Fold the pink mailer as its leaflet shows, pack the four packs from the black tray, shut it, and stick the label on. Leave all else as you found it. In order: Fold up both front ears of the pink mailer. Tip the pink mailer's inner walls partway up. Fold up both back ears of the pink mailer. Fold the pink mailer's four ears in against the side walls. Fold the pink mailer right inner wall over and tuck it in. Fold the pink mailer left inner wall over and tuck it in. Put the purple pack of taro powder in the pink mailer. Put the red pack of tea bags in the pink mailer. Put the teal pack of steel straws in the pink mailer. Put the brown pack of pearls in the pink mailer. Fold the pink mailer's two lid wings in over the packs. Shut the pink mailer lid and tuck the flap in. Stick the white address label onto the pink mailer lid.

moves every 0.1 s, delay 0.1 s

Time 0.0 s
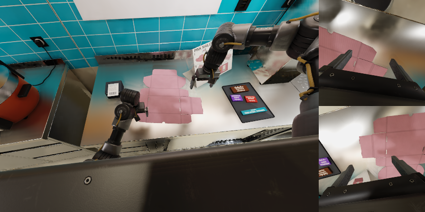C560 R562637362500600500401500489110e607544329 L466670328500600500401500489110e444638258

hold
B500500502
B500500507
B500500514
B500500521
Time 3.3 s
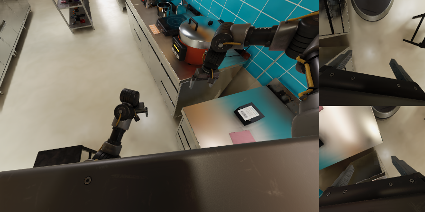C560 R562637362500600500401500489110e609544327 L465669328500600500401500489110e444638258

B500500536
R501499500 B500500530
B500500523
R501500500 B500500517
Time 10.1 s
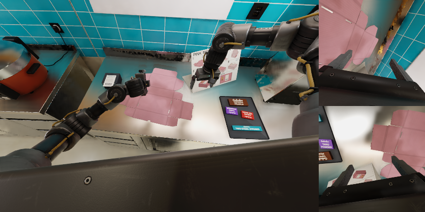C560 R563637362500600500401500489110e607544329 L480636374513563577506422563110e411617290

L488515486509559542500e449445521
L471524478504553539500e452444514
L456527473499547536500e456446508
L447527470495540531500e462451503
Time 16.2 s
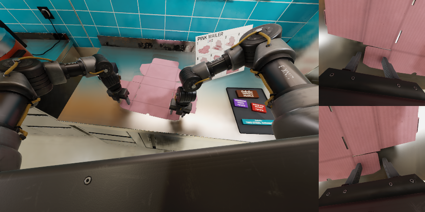C560 R527662328493600502597507476060e581558338 L443662349507600498597493476060e397568314

hold
hold
R496504501 L504505499
R492502502 L508503498
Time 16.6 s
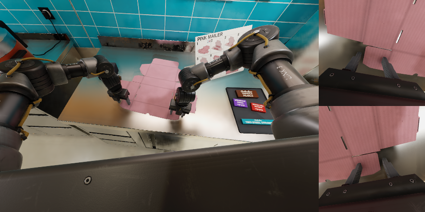C560 R527663329494600502597506476059e579558339 L443663350506600499597494476060e397569315

R489502503 L511502497
R487501503501499503500 L513502495
R494501498501497502500 L511501485499497498500
R500500492500495502500 L509501474499495498500
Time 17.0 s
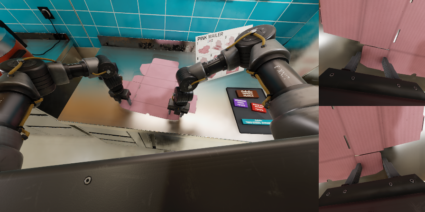C560 R524663329495600502597505476061e577558338 L445663349505600499597495476062e399568315

R503500488500493502500 L510500466499493497500
R503500485500493502500e505499500 L510500464499493497500
R503500485501493502500 L511500463499493497500
R502500486500493503500 L510500465499493497500
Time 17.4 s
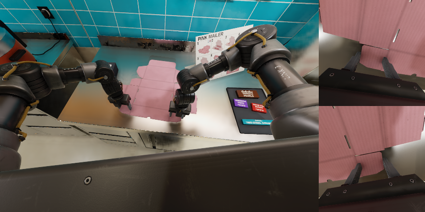C560 R527663325495600501599505484061e578558338 L446663338504600500599496484063e394570312

R501500487500493503500 L510500466499493497500
R501500488500493502500 L510501468499493497500
R498501491 L511501478
R494500495 L510501488
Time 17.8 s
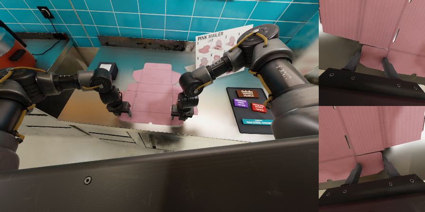C560 R529662320495600501600505494061e579558338 L448662325505600501600495493063e390573309

R493497497 L510497495e503496503
R492492499 L510493497499499497507e502488505
R491486500500500503507 L510487499e504482507
R488481500 L512482499
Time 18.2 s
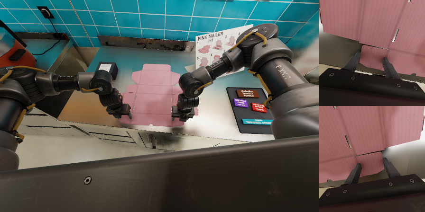C560 R529661319496600501600504495063e579557338 L448661323504600501600496495064e390571310

R482476500500500505500 L518476499499500495500
R477472501500500508490 L523472499499500492490
R472475501501500512500 L528475499499501488500
R469482501501499516500 L531483498499501484500
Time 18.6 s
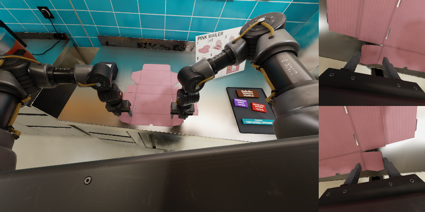C560 R526652319495600501600505495064e577549339 L451652323506600500600494496064e391563313

R466492501500499520500e525511494 L535493498499500480492
R464500501500500524500e534522493 L536502498499500477487
R461509501500500525488 L536512499498501476500
R464519501499500522487 L531519499497500478497
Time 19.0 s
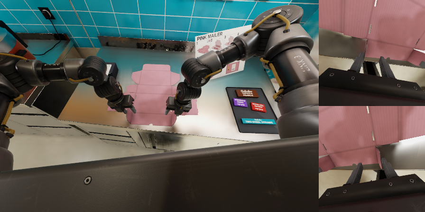C560 R515643321475597503597525497053e583547340 L462643324525597500597475495043e387563313

R469527501499500518500 L525526500498500483500
R472521503500501515500 L526519501500500486500
R482518500501501509500 L521519497501500492500
R489518498 L514519496
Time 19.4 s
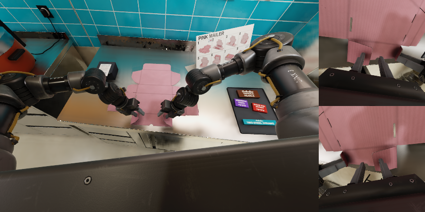C560 R504651319454589502589546496040e591563333 L474651321547588497588453496040e385575304

R493516499500500502500 L507516498
R497513501 L501512501
L500507501
R500502501500500500503 L499503501500500500504
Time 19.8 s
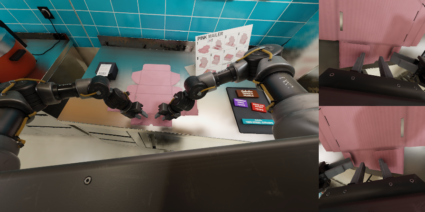C560 R500657320451587502587550496040e590570334 L478657321550587498587450495039e386581305

R502484501500500498500 L497485501499500503500e500484507
R505465501500500495505 L493466502499500505506e499468512
R508459503500500493500 L492459504501500507500
R511467504500500491504 L490467505501500508503
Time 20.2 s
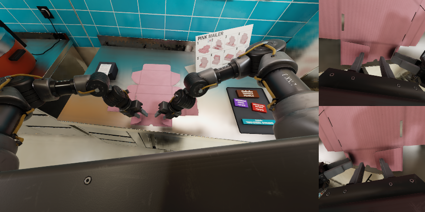C560 R501651320453588502588547496045e589564334 L476651321547588497588453496045e387575306

R517477512500500491500e494462504 L485476513500500509500
R524483522499500491503 L478483524500500510504
R534490529499500490500 L469491532500500510500
R541497531499500489503 L463497534500500510503
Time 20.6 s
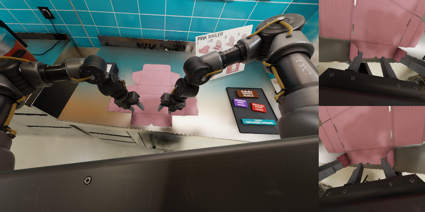C560 R508641325464593502593536496052e587549337 L470641327536593499593464495052e389563312

R545502529500500490500 L458502533500500510500
R548506526500500491503 L455507531501500509503
R549510524500500491500e522496492 L454511528501500509500
R549513522500500491500e518496493 L454512526501500509500e497495499
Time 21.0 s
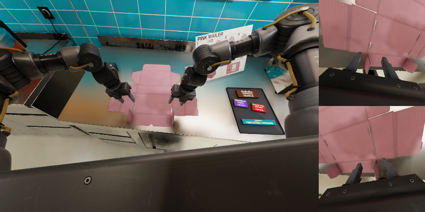C560 R525641337477597501597523496058e595544334 L454641340523597499597477495058e388558311

R549516517500501492500e517499493 L452515522501500508500
R549517512500501492500e520504492 L452517518501500508500
R546519507499500493500e519509492 L455520511501500507500
R538517504500500494503e516511493 L462517508501500506503
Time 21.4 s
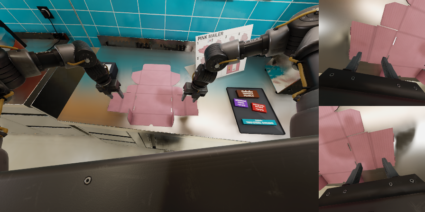C560 R545646344488599501599512495058e603543331 L435646349512599499599487495058e385556310

R523510503e511507495 L476510504
R509505500
hold
L500500500
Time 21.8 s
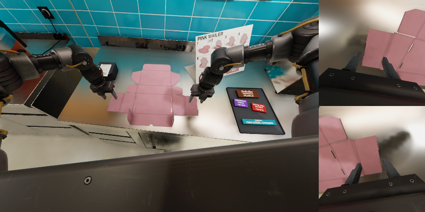C560 R555651345493600501600507495061e608546329 L424651351507600500600493495061e383558309

hold
R500500500
hold
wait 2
R501517500 L501517500
